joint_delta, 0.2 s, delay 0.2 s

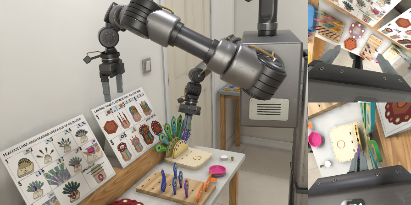R joints 80 72 -117 97 -37 10 44, 429 -455 897, 14 38 -91, 94 -35 0, 4. L joints 120 7 -111 73 -84 34 152, 584 113 1245, 0 0 -100, 0 -100 0, 110. Torso joints 856. Base. Camera 100 1225 1571, 27 -92 -29, -96 -27 -6

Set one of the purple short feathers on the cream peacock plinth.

R496495500497504499501516 L500500500499500500499500 B500500500
